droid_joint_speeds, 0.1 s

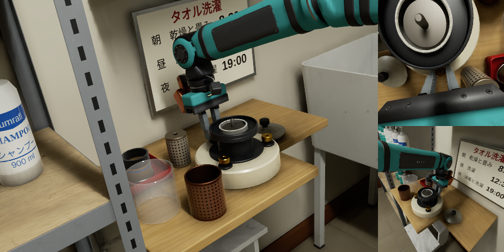R joints -4 17 90 1 81 8, 789 58 73, -14 1 -99, 8 100 0, 23. Camera 59 667 518, 74 -54 -40, -64 -75 -16

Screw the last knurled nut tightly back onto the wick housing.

[0.08, -0.08, 0.11, 0.23, -0.19, 1.95, 0.86]
